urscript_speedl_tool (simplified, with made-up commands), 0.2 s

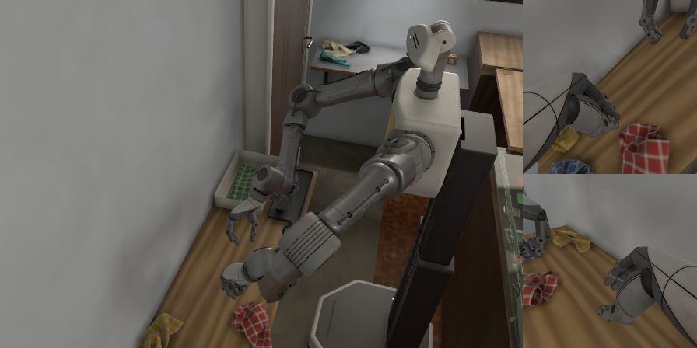R -47 1235 1064, 9 88 -46, -98 0 -19, 36, tips 14 25 134, 25 77 136, 7 77 136, -12 77 131. L -55 1234 856, 6 100 -4, 88 -7 -48, 0, tips 18 -45 134, 25 -56 136, 6 -54 135, -12 -55 131. Base. Camera 1371, 1 66 75, 100 -1 0

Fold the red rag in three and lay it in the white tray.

right: speedl(in_tool([0.000, 0.000, 0.000, 0.00, 0.00, 0.00]), a=5)
right: rq_move(166)
right: set_thumb([0.000, 0.000, 0.000])
right: set_index([0.000, 0.000, 0.000])
right: set_middle([0.000, 0.000, 0.000])
right: set_ring([0.000, 0.000, 0.000])
left: speedl(in_tool([0.002, -0.001, 0.002, 0.02, 0.00, 0.04]), a=5)
left: rq_move(255)
left: set_thumb([0.000, -0.005, -0.001])
left: set_index([-0.001, 0.001, -0.003])
left: set_middle([0.005, 0.001, 0.000])
left: set_ring([0.000, -0.005, 0.000])
set_base([0.000, 0.000, 0.00])
